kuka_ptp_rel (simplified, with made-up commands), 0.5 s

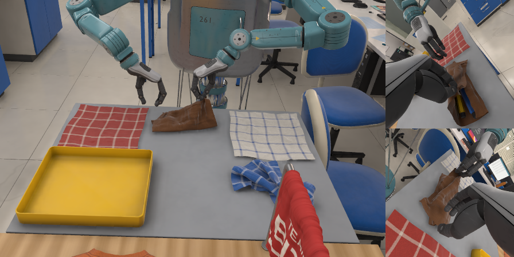R joints 56 57 -64 109 94 -58 -57, 428 -187 82, 13 4 -99, -6 100 3, 30, tips 15 24 124, 21 69 125, 4 69 125. L joints 86 29 -103 121 45 -47 37, 379 -16 97, 8 -2 -100, -36 93 -4, 0, tips 15 -46 121, 21 -54 124, 4 -54 123. Torso joints 308. Base. Camera 1446 62 685, -82 -8 -56, -13 99 5

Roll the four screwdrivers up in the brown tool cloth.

R: GRIP(29.7)
L: PTP_REL {A1 1.85, A2 0.13, A3 -0.06, A4 -1.78, A5 4.76, A6 1.86, A7 -3.08}
